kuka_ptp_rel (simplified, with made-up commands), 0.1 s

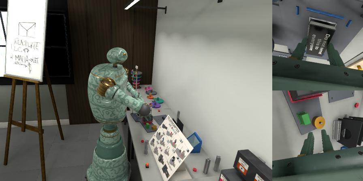R joints 71 5 -109 110 57 -92 -155, 349 79 132, 44 25 -87, 75 43 50, 20. L joints -15 57 -30 129 43 -89 109, 251 325 44, 22 13 -97, -50 87 0, 51. Torso joints 382. Base. Camera 441 -1322 919, -15 93 -35, 98 17 4

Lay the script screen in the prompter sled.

L: PTP_REL {A1 0.00, A2 -0.07, A3 -0.08, A4 -0.52, A5 -0.30, A6 0.61, A7 -0.36}
L: GRIP(41.3)
